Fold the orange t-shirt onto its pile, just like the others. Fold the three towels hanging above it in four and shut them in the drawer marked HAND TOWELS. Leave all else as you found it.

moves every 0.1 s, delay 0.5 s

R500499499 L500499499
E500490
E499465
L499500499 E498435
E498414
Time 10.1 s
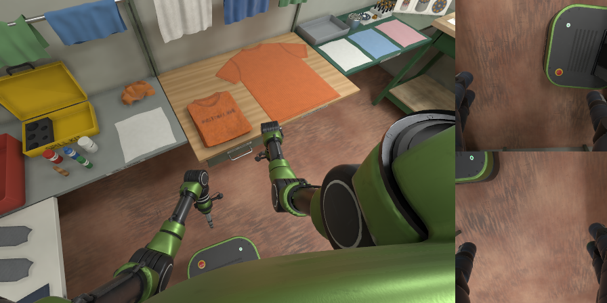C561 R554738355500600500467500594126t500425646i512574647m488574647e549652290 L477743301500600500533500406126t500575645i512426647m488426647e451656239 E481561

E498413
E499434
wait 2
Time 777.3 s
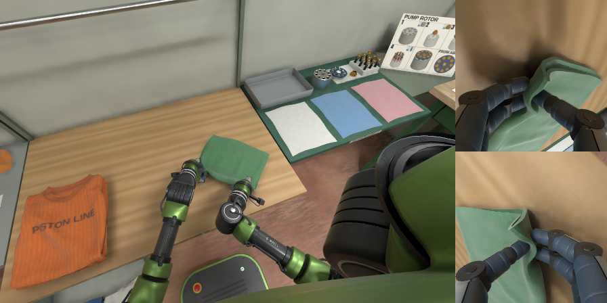C556 R521696329521585548466553422001t500490644i512508644m488509645e575655241 L474696350521585549491452587001t500508643i512490645m488490645e446660222 E480556

R498500494t500511495i500493498m500492497 L498500494502500499500t500490496i500509497m500507497
R499499496t500508497i500495499m500494498 L499499496t500493497i500506498m500505498
R499499497501500500500t500507497i500496499m500495498 L499498497501500500500t500494498m500504499
R499498497t500504498i500498499m500498499 Lt500497499i500503499m500502499
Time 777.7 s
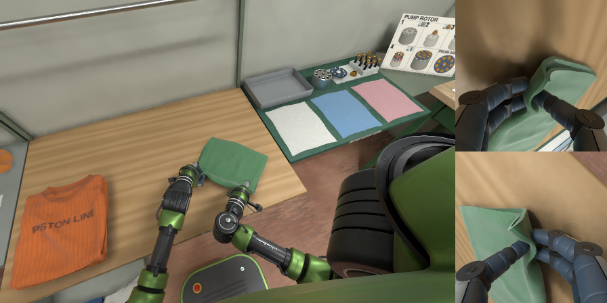C556 R519696325523581553467558426001t500490644i512508644m488509645e577655244 L472696346524581553490447584001t500508643i512490645m488490645e445660215 E480556

R499498497t500498500i500504501m500503501 L499498497t500504500i500498500m500498500
R499498497t500491501i500510501m500510501 L499498497t500511502i500492501m500492501
R499498497t500493502i500508502m500508502 L499498497t500508502i500494501m500495501
R499498497t500488501i500512501m500512501 L499498497t500513502i500489501m500490501
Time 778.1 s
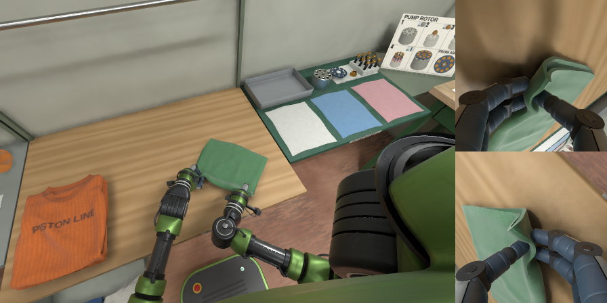C556 R518696323524579556468561427001t500490644i512508644m488509645e578655246 L471696343525579556489445583001t500508644i512490645m488490645e445660212 E480556

R499498497t500495501i500505501m500505501 L499498497t500505500i500495500m500496500
R499498497t500491500i500509500m500509500 L499498497t500509500i500491500m500491500
R499497497 L499497497
R499496497499500500500 L499496497
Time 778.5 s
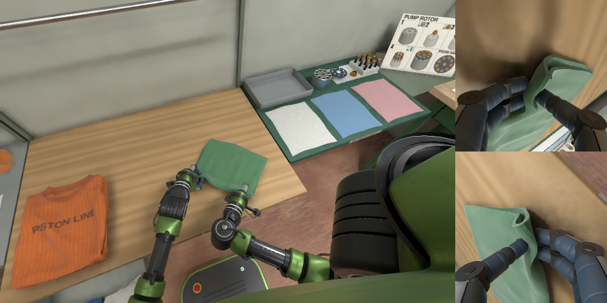C556 R518696322524579556468561428008t500487644i512512646m488512646e578655246 L471696343525578557489444582008t500513644i512488646m488487646e445660212 E480556

R499495496 L498495496499500501500
R497492493497500501500 L497492493497500501500
R496489491496500502500 L496489491496500502500
R497485492494500503500 L497485492494500503500
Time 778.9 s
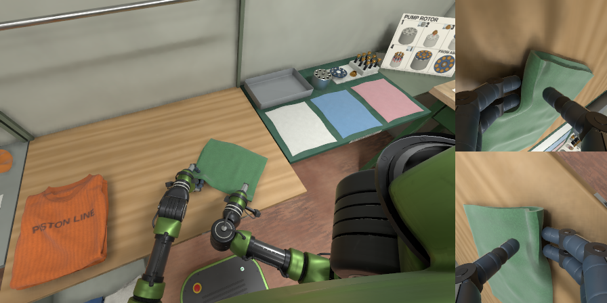C556 R517695321524579556468561428027t500477646i512521647m488522647e578655247 L471695342525579557489444582027t500523646i512479647m488479646e444660211 E480556

R498483495493500503500 L498483495493500503500
R500482498491500503500 L500481498492500503500
R500482500491500504500 L501481500491499504500
R501482501491500504500 L501482500490499504500
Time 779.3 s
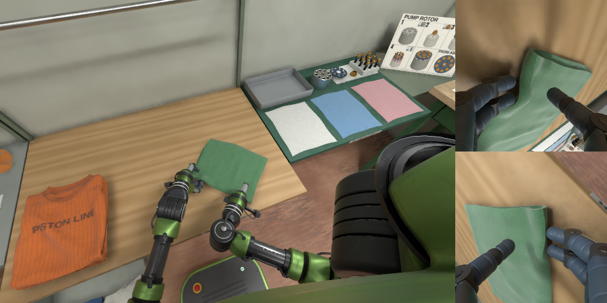C556 R517693320524580555468560427037t500472646i512526647m488527647e579655247 L470694341525580555489446583036t500527646i512474647m488474647e444659210 E480556

R500482501491499504500 L501482500490499504500
R501481501490498504500 L500482500490499504500
R501482501490498504500 L501482501489499504500
R501483501490499504500 L501483501489499504500
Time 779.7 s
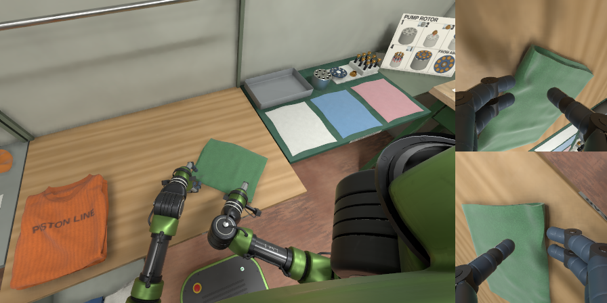C556 R516688318521585548466552422037t500472646i512526647m488527647e578655247 L469688339522584549491452587036t500528646i512474647m488474647e445660211 E480556

R501486501491499503500 L501485501491499504500
R501489500493499502500 L500489500493499503500
R500493500495499502500 L500493500495499502500
R500496499
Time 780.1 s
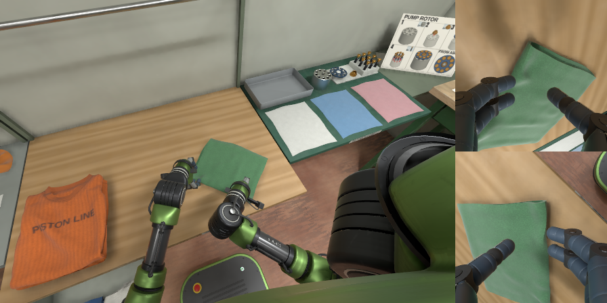C556 R516682318516591538464541416037t500472646i512526647m488527647e576655244 L469682339517591539492462592036t500528646i512474647m488474647e446660219 E480556

R500498499 L501498499
hold
L500499499
hold
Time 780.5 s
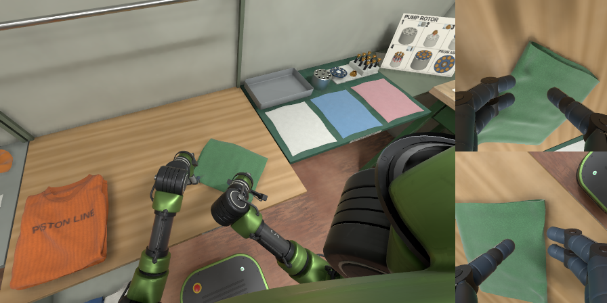C556 R516677318512595528464530412037t500472646i512526647m488527647e572656243 L469677339513595529492472596036t500528646i512474647m488474647e448660227 E480556

hold
hold
hold
R499500499
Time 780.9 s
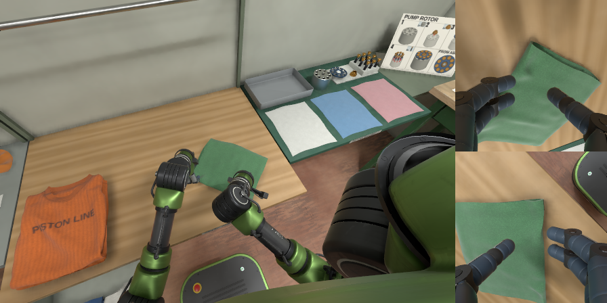C556 R516676318511596525464527411037t500472646i512526647m488527647e571656243 L469676339511596526492475596036t500528646i512474647m488474647e448659229 E480556

hold
hold
R500499499
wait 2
B500498501
B498492505
B496484511
B495475517
B494467522
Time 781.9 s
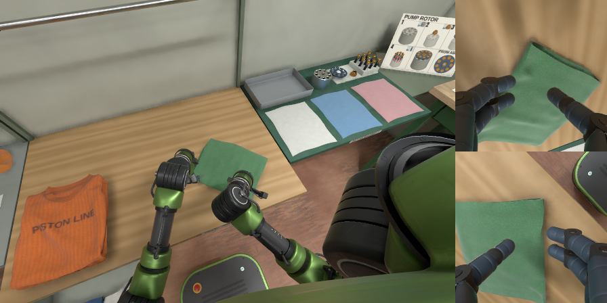C556 R516676319511596525464527411037t500472646i512526647m488527647e571656243 L469676339511596526492475596036t500528646i512474647m488474647e448659229 E480556

B492459526
B490452531
B490446535
B489441538
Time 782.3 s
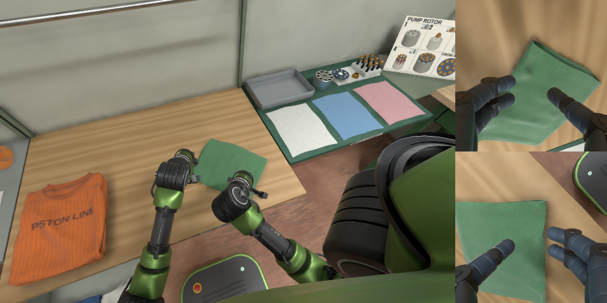C556 R517676319511596525464527411037t500472646i512526647m488527647e571656243 L470676339512596526492475596036t500528646i512474647m488474647e448659230 E480556

B488437541
B488434543
B488432544
B488431545
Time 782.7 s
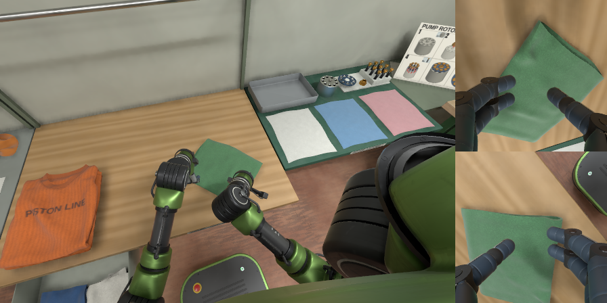C556 R516676319511596525464527411037t500472646i512526647m488527647e569656242 L470676339512596526492475596036t500528646i512474647m488474647e446659230 E480556

B488431545
B488433544
B488436542
B489439539
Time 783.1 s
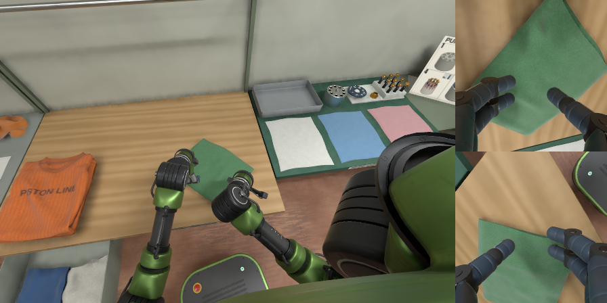C556 R516676319511596525464527411037t500472646i512526647m488527647e567656242 L469676339512596526492475596036t500528646i512474647m488474647e445659230 E480556

B490444536
B490450533
B491456529
B493463524
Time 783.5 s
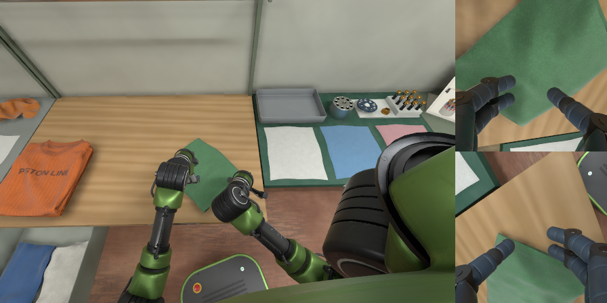C556 R516676319511596525464527411037t500472646i512526647m488527647e567656242 L469676339511596526492475596036t500528646i512474647m488474647e444659230 E480556

B494471518
B496480513
B498489508
hold
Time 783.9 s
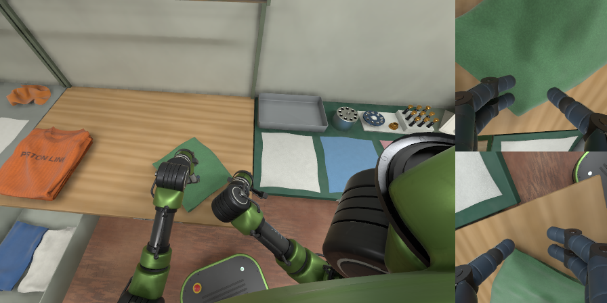C557 R515676318510596525464527411037t500472646i512526647m488527647e568656242 L469676339511596526492475596036t500528646i512474647m488474647e445659229 E480556

hold
hold
hold
hold
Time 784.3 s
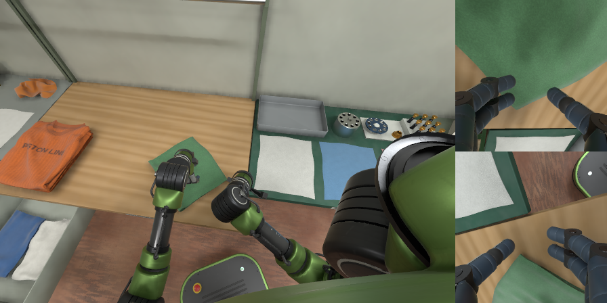C556 R515676318510596525464527411037t500472646i512526647m488527647e569656243 L469676339511596526492475596036t500528646i512474647m488474647e446659229 E480556

R500500500500499500500 L501499498
R498500501500498500500 L499500497500499500500i500499500m500499500
R495500502499497500500 L498500496499497500500
R493500503499495501500t500499500i500501500m500501500 L497501494499496500500t500501500
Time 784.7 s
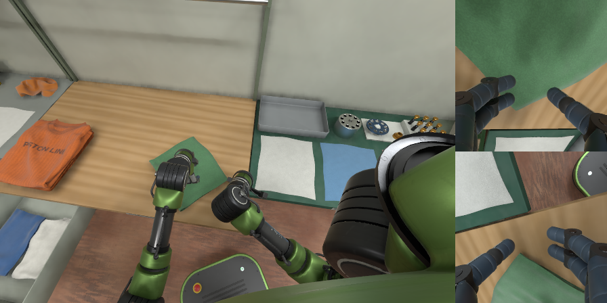C556 R516676319511596525464527411037t500472646i512526647m488527647e571656243 L470676339512596526492475596036t500528646i512474647m488474647e449659229 E480556

R491501505498493501500 L497501492498494500500i500499500
R490501507498490501500 L497502490498493500500m500499500
R487502509497488502500i500501500 L496501489497491499500
R485502511497486502500t500499500i500501500m500501500 L495502487497490499500t500501500i500499500m500499500
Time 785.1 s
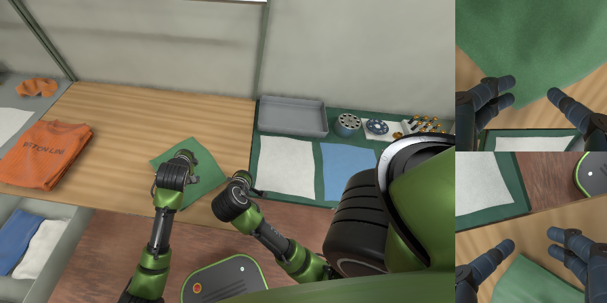C556 R515676319510596525465527410037t500472646i512526647m488527647e570656243 L469676339511596526491475596037t500528646i512474647m488474647e448659229 E480556

R484502512497485502500 L495502486497489500500
R483502512497484502500t500499500i500501500m500501500 L495503485497488500500t500501500i500499500m500499500
R483503512496484502500 L495503485496488500500
R483503513496484502500t500499500i500501500m500501500 L494503485496488500500t500501500i500499500m500499500
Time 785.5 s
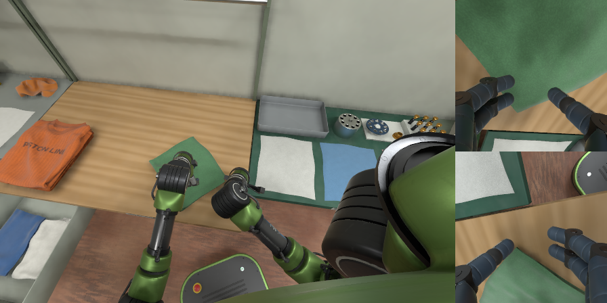C556 R512677321507597523474524406039t500471646i512527647m488528647e569657244 L468677336510597524484478596038t500528646i512473647m488473647e448660228 E480556

R483503513496484502500i500501500 L494503485496488500500m500499500
R482502513497484502500t500499500i500501500m500501500 L495503485496488500500t500502500i500499500m500499500
R483502513497484503500i500501500 L495502485496488500500i500499500m500499500
R483502512496484503500t500499500i500501500m500501500 L495502485496488500500i500498500m500499500
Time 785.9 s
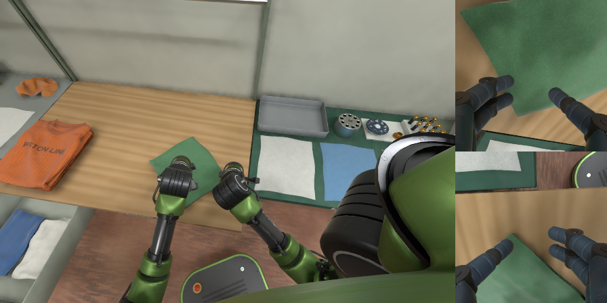C556 R506678326501598519492519402041t500471646i512528647m488528647e565658244 L466678331507597522470481594040t500529646i512472647m488472647e448660226 E480556

R483503512496484502500i500501500 L494503485497488499500i500499500m500499500
R483503512496485502500t500499500i500501500m500501500 L495503486497489499500i500499500m500499500
R485503511497487502500t500499500i500501500m500501500 L495503487497490500500m500499500
R487502510497488502500t500499500i500502500m500502500 L496502489497491500500t500501500i500499500m500499500
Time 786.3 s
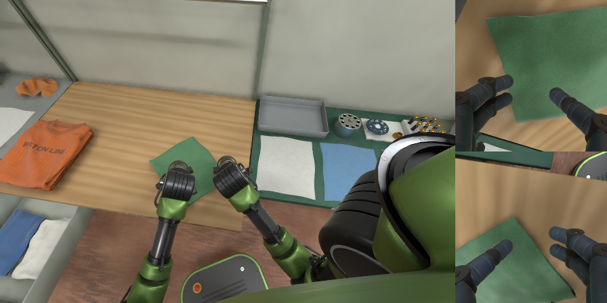C556 R500679331496599514511514402042t500470646i512529647m488529647e560659247 L464679326505598518457486589042t500530646i512471647m488471647e447660224 E480556

R489501508498490501500t500499500i500501500 L497501490497493500500m500499500
R492501506498492501500t500499500i500501500 L498501492498494500500i500498500m500499500
R494500503499495501500t500499500i500501500 L498501494t500501500i500499500m500499500
R497500502 L498500496499497500500
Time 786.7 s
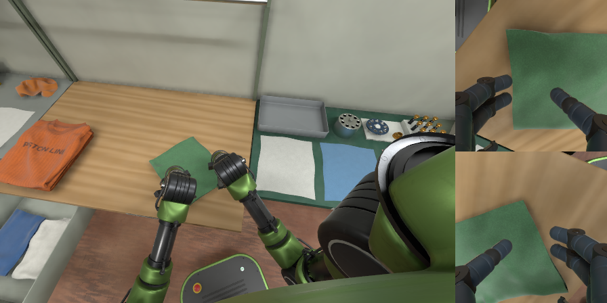C556 R493681335492599507529509405044t500469646i512530647m488530647e554660252 L462681321503599514444490582044t500531646i512470647m488470647e447660222 E480556

R498500500500499500500
R499500500500499500500 L500499499
hold
hold
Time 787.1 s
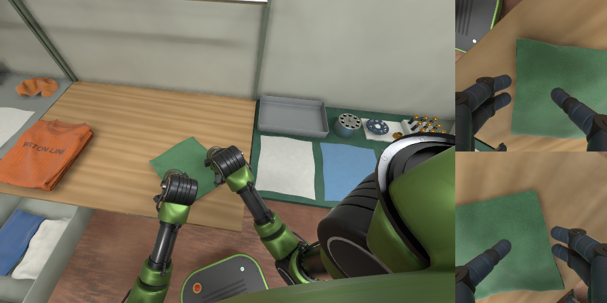C556 R490681338490599503540507409046t500468646i512531647m488531647e551660256 L461681318502599512437492577046t500532646i512469647m488469647e447660222 E480556

hold
R501500499t500499500i500501500m500501500 L500501499
R501502499 L500502499
R501504499 L500505499
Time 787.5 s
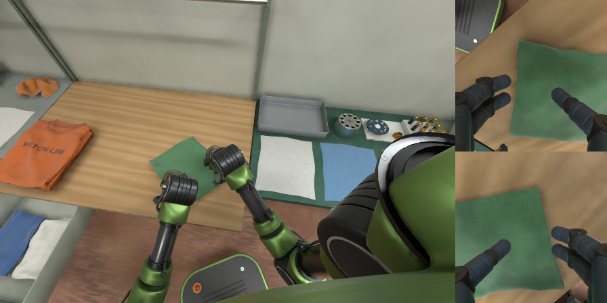C556 R489682338489599502542507410047t500467646i512532647m488531647e550660257 L461681317502599511436493576047t500533646i512469647m488469647e447660222 E480556

R501507499 L501507499
R501510499501500500500 L501511499501500501500
R501513499 L501513499
R501515498501500501500 L501515499
R501516498501500501500 L501516500501500500500
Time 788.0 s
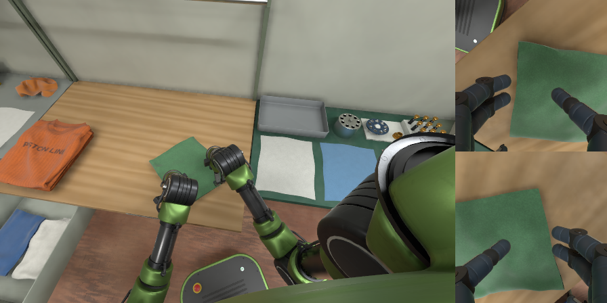C556 R489682338489599502542507410048t500467646i512532647m488532647e550660257 L461682317502599511436493576047t500533646i512469647m488469647e447660222 E480556

R502516499502500501500 L501517500501500501500
R502516499 L501517500
R502516499 L501516499501501501500
R501515499 L501515499
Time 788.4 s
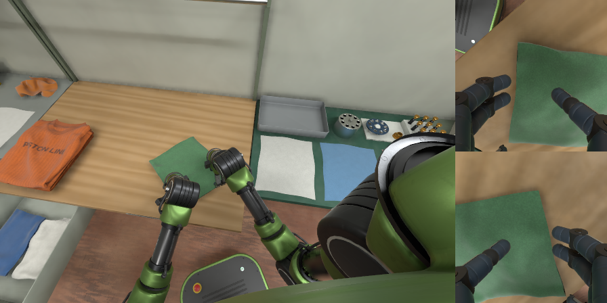C556 R489685338489599503542507410048t500467646i512532647m488532647e551660255 L461685317501599511436492576047t500533646i512469647m488469647e446660220 E480556

R501513499501500501500 L501513499501500500500
R501510499 L501511499501500500500
R501507499 L501507499
R500504499501500500500 L500504499
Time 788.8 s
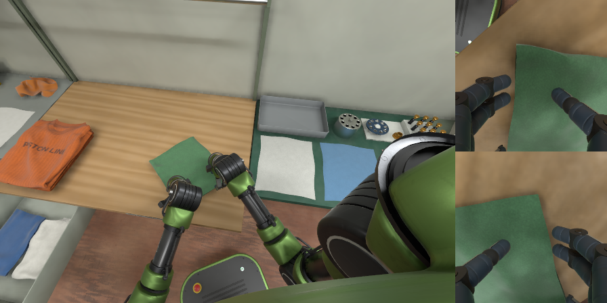C556 R490692338488599505542509410048t500467646i512532647m488532647e553660253 L461692318500599512436491576047t500533646i512469647m488469647e446660219 E480556

R500502499 L500502500
hold
hold
hold
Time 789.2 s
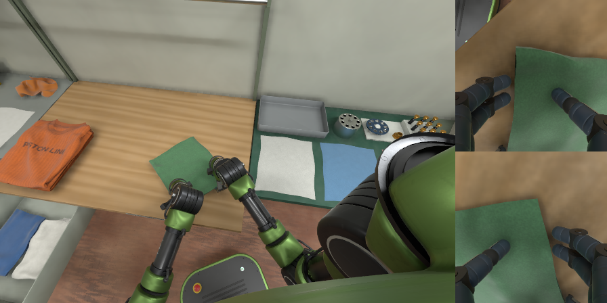C556 R490697338487599505542510410048t500467646i512532647m488532647e554660251 L462697318500599513436490576047t500533646i512469647m488469647e445660217 E480556

hold
R500501499 L500500499
R500502500 L500501499501499500500
R500503500 L500502499
R500502500 L500502499
